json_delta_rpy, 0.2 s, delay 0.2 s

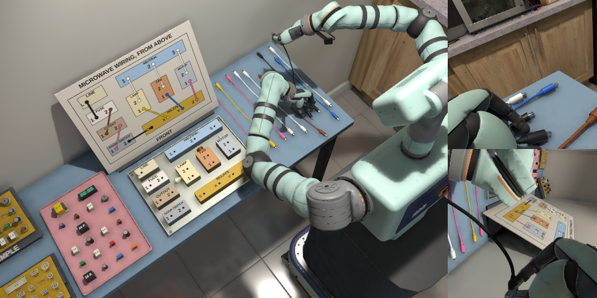R 620 -51 233, 76 -1 -64, 1 100 0, 2, tips 12 29 105, 13 49 106, 5 38 54. L 430 -48 18, -42 0 -91, 0 100 0, 11, tips 13 -23 104, 13 -56 105, 5 -36 62. Base. Camera -112 611 1289, 42 -23 -88, -58 -81 -6

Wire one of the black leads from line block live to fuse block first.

{"right": {"grip": 0.00}, "left": {"grip": 0.01, "thumb": {"thumb_x": 0.1, "thumb_y": -1.6, "thumb_z": 0.0}, "index": {"index_x": 1.0, "index_y": 3.4, "index_z": 0.1}}}
